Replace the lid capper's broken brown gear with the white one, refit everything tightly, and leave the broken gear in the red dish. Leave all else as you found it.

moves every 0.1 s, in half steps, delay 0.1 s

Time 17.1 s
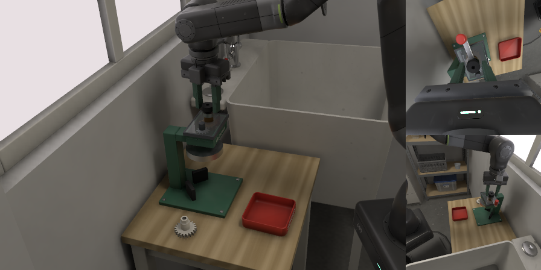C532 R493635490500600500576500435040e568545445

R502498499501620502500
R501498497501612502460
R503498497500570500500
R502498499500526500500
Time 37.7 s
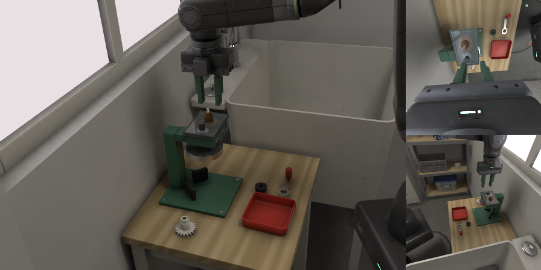C532 R493625479500600500593500464032e573542440

R495524498
hold
R502500499
hold
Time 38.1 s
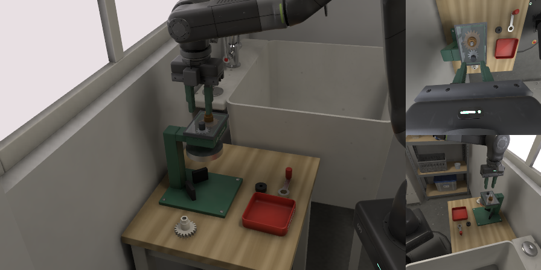C532 R489630479500600500593500464032e569544441

hold
hold
hold
R504498499
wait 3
R502520499
R502542499
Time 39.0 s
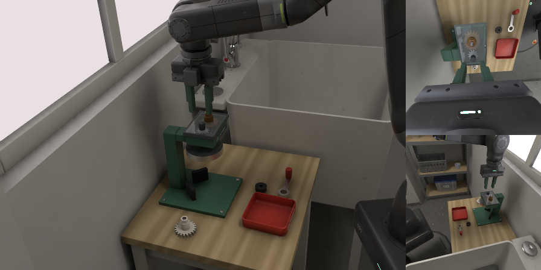C532 R489630479500600500593500464032e569544441

R502554499
R502546499
R504528499
hold
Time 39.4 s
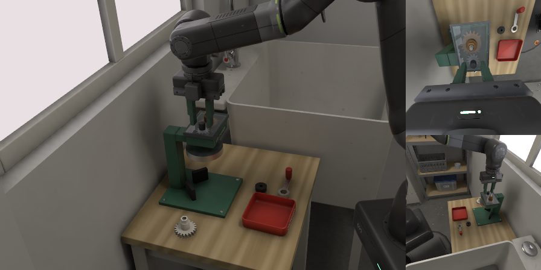C532 R489640479500600500593500464032e566545442

hold
R502498499500500500468
hold
hold
hold
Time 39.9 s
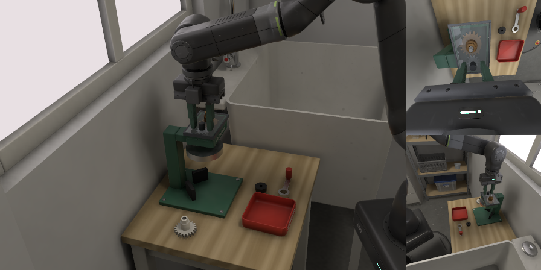C532 R489642479500600500593500464032e565546442

hold
hold
R502496499
R502486499
R502474499
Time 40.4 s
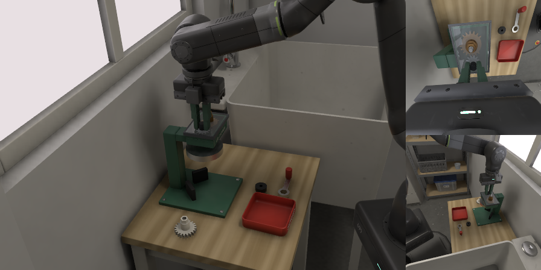C532 R489642479500600500593500464015e565546442

R502466499
R502462499
R502456499
R506454498
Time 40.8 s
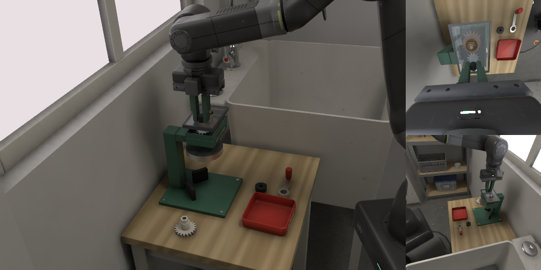C532 R489635479500600500593500464015e567545441

R525454497
R549460499
R576476504
R593500509
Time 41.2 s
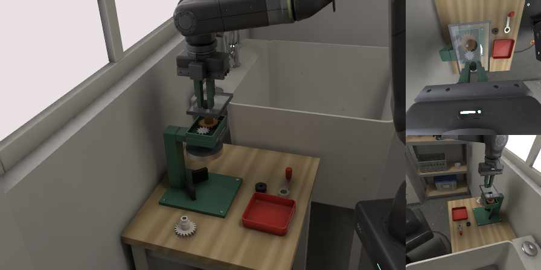C532 R494626479500600500593500464015e574542440

R593526515
R584548520
R569566526
R555578529
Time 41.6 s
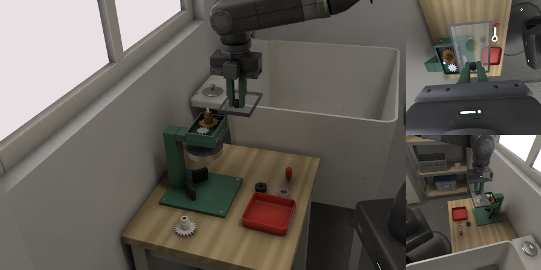C532 R513631482500600500593500464015e587538438

R543586531
R535590532502502499500
R526592531
R520594531
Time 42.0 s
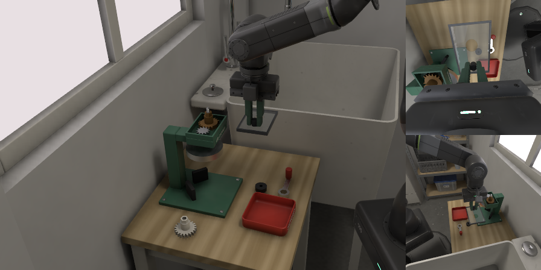C532 R523649489500600500593500463015e584539442

R515594531
R511594530
R506594528
R501592525
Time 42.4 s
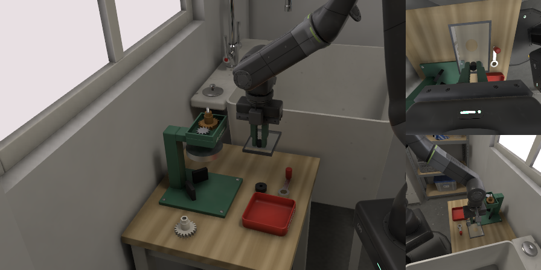C532 R526670496500600500593500463015e572545451

R500574517
R501552508
R503526501
hold
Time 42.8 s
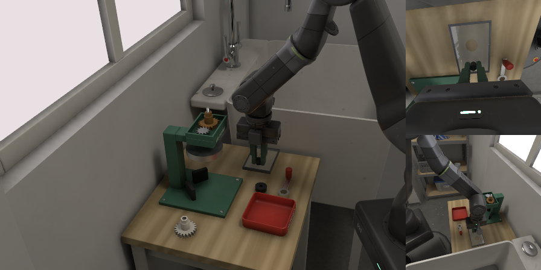C532 R526687500500600500593500463015e561552460

hold
hold
R499498498
hold
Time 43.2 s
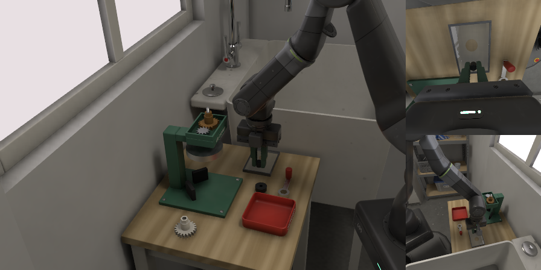C532 R526688500500600500593500463015e560553460

hold
R499498498
hold
hold
hold
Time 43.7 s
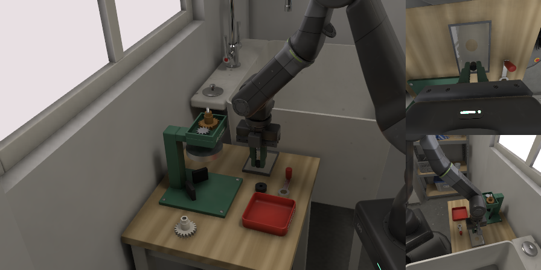C532 R525688500500600500593500463015e560553460

R502510499
R502520499502500499500
R502518499
R501512497502500499514
hold
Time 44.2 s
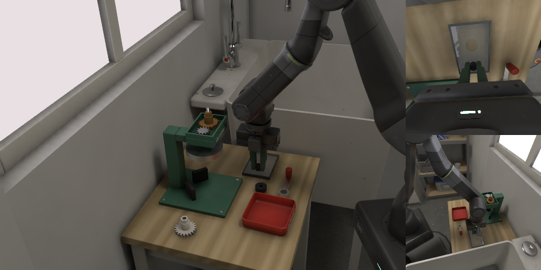C532 R526691500501600501593500463015e557554461

hold
R500500500
hold
hold
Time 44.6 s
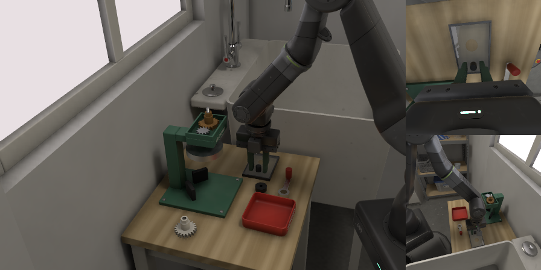C532 R525692500501600501593500463029e557555462

R502496499
R502480499
R501458497
R499428496
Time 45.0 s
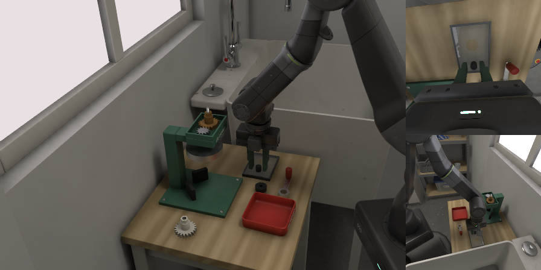C532 R525690500501600501593500463029e558554461

R497406497500500500514
R494394496
R489394493
R485394493498500501500
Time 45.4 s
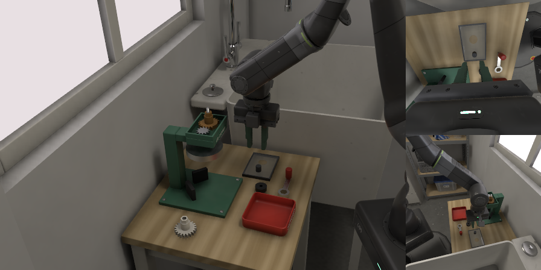C532 R524669500501600501593500463029e569546454

R480394492
R475394490
R468398488
R461402487
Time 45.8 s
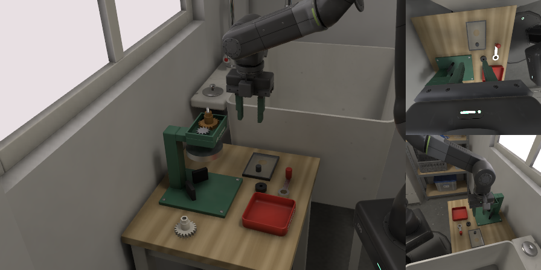C532 R519646498500600501593500463043e579541447

R451406484
R439418478
R426434474
R419470472
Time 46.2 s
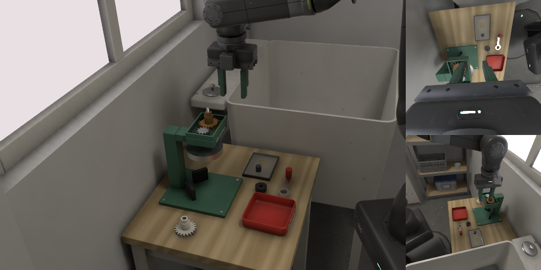C532 R508627494500600501593500463043e581540444

R420504474
R444528482
R473536491
R495524498499500503500
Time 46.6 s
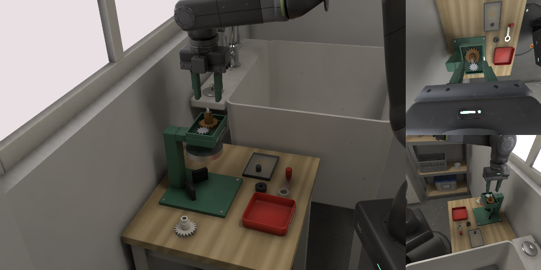C532 R493629490501600501593499463043e570544444

R501508497
hold
hold
hold
hold
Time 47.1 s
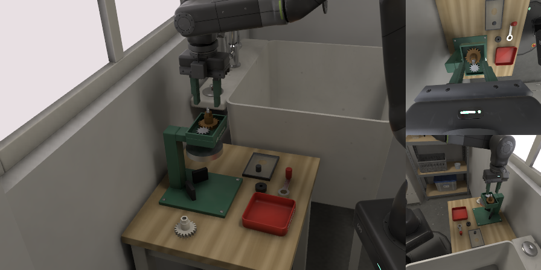C532 R493631489500600500593500463043e569544445

R504498500
hold
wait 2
R502522499
R504544499
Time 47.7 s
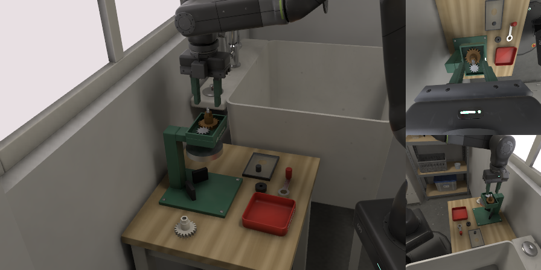C532 R493631490500600500593500463043e569544445

R504552499
R502546499
R502528499
R502508499
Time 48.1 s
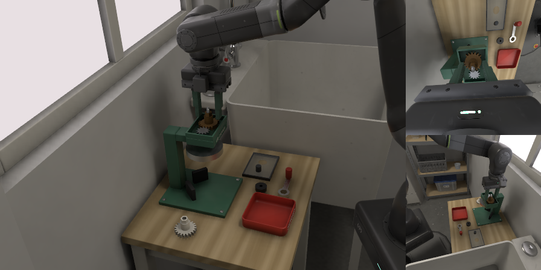C532 R493641490500600500593500463043e566546446

hold
R503498497500500500460
R501498497500500500460
R502498499500500500460
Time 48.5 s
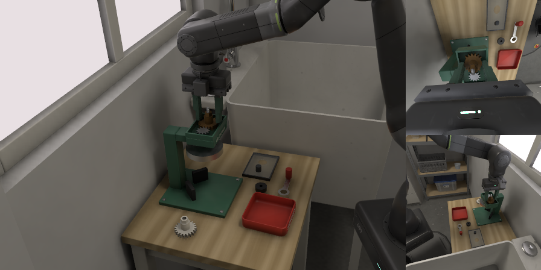C532 R493642490500600500593500463043e566546446

R502498499500500500463
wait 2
R502496499
R502486499
R504474499
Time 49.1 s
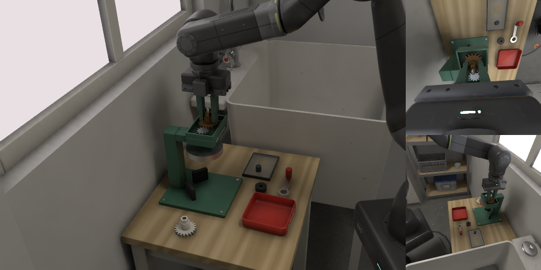C532 R493642490500600500593500463022e566546446

R504458499
R502446499
R502438499
R505436496
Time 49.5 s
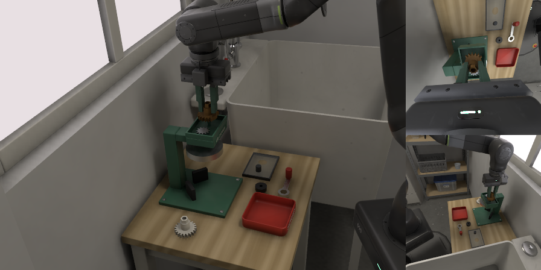C532 R493634490500600500593500463022e568545445

R518442480
R533454462
R551484441
R563518428
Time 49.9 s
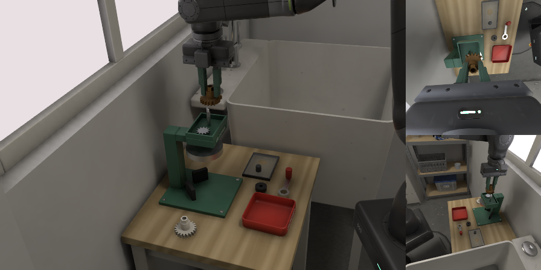C532 R497623486500600500593500463022e575542442

R564546430
R558564436
R551578443
R546586447
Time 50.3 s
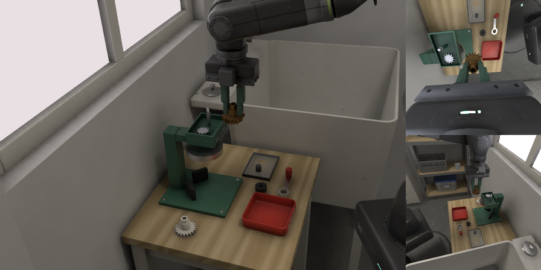C532 R509631472500600500593500463022e587538436

R542590453
R537592456
R535596462
R532598465
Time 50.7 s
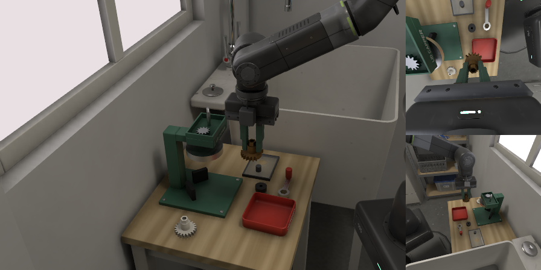C532 R519651461500600500593500463022e588538434

R529600468
R526596471
R518580480
R509558490
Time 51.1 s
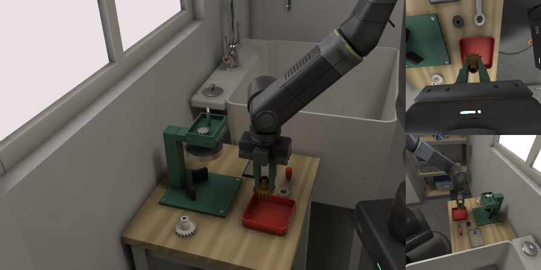C532 R525672454500600500593500463022e577540433

R503530497
R502510499
hold
R502498499
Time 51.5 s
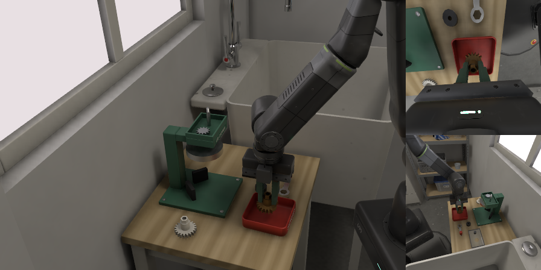C532 R526680453500600500593500463022e570543433

R502500499
R500514500
R500528500
R500534500
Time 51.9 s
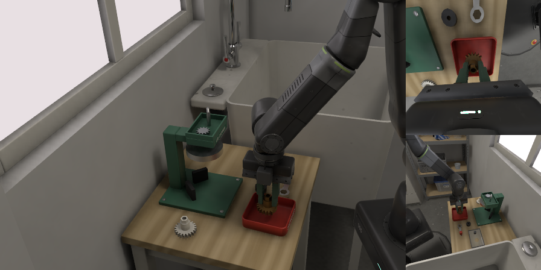C532 R526683453500600500593500463022e569543433

R502534499
R502524499
R500514500500500500514
hold
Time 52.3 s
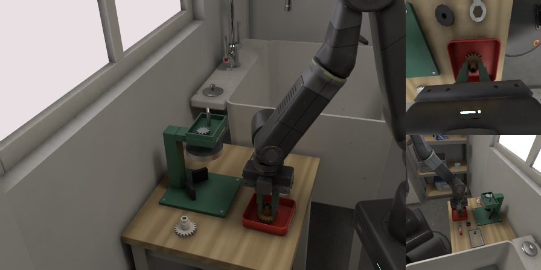C532 R526689453500600500593500463022e562547434

hold
R502500499
hold
hold
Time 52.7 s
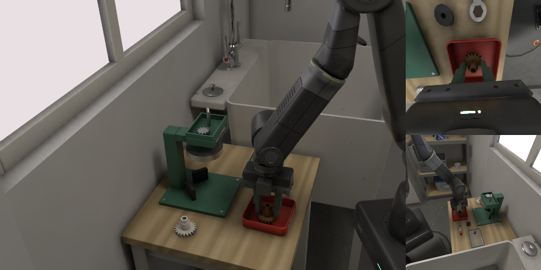C532 R526690453500600500593500463036e561547434

R500494500
R500472500
R497446499500500500506
R480432497
R457430494
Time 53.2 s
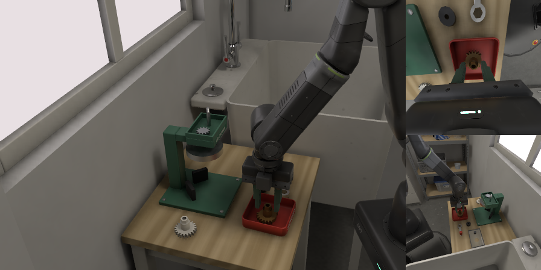C532 R526684453500600500593500463036e567544433

R429440492
R409454489
R397470487
R395480485
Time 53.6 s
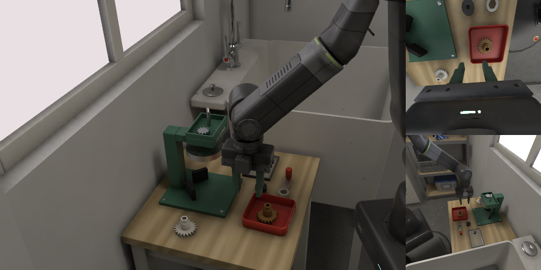C532 R511671451500600500593500463042e570543432

R395492487
R395502487
R402520487
R415536489
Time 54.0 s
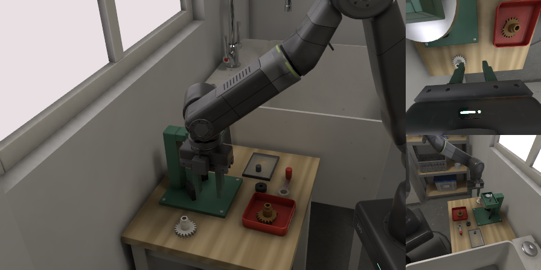C532 R489669448501600500593499463042e556550431

R447546494
R478546498
R496528500
hold
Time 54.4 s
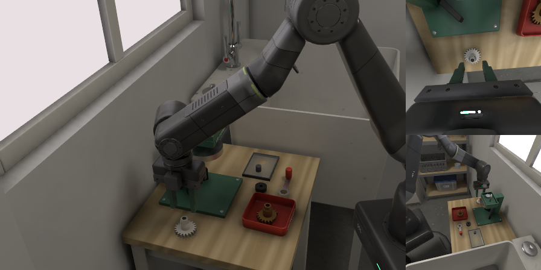C532 R476678447501600500593499463042e543558430

hold
hold
R502520499
R500542500
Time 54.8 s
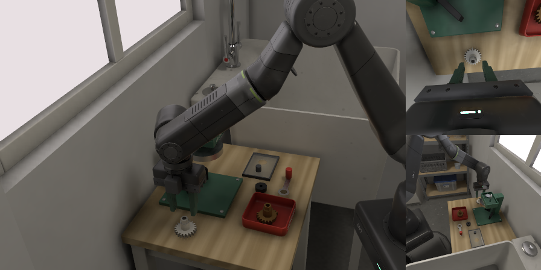C532 R475679447500600500593500463042e543559430

R500554500
R500546500
R502528499
R502508499501500502500
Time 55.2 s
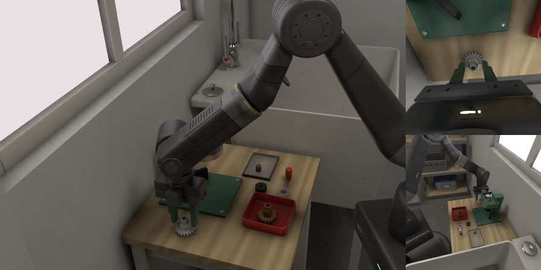C532 R475689447501600500593499463042e537564430

hold
R502498499500500500460
R500498500500500500460
R500498500500500500460
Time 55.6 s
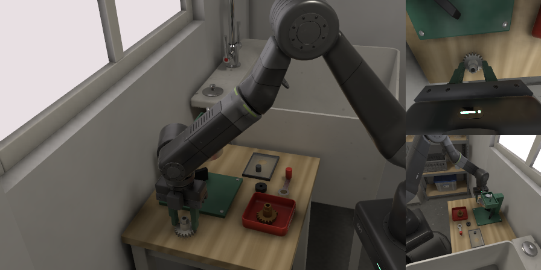C532 R475690447500600500593500463042e537564430

R502498499500500500470
hold
hold
R502496499
R501484502
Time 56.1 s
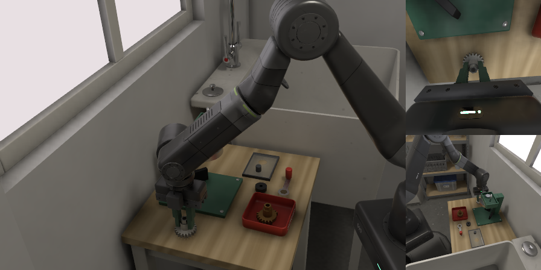C532 R475690447500600500593500463021e537564430

R501466502
R503438503500502500500
R504414505500504500500
R507402512500506500500
